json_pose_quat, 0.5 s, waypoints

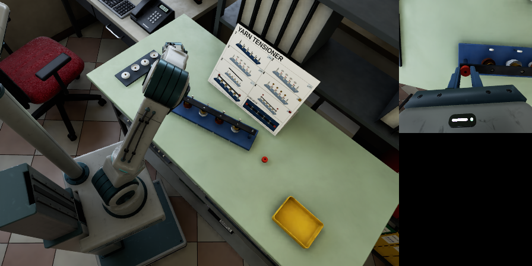R 398 340 97, 0 0 -100, 71 -70 0, 23. Base. Camera 145 -299 1040, 25 38 -89, 90 -42 7
{"arm": {"position": [0.398, 0.340, 0.097], "rotation": [0.001, 0.922, 0.386, -0.002], "gripper": 0.023}, "base": [0.000, 0.000, 0.000]}

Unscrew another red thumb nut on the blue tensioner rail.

{"arm": {"position": [0.397, 0.340, 0.097], "rotation": [-0.001, 0.880, 0.476, -0.001], "gripper": 0.038}}
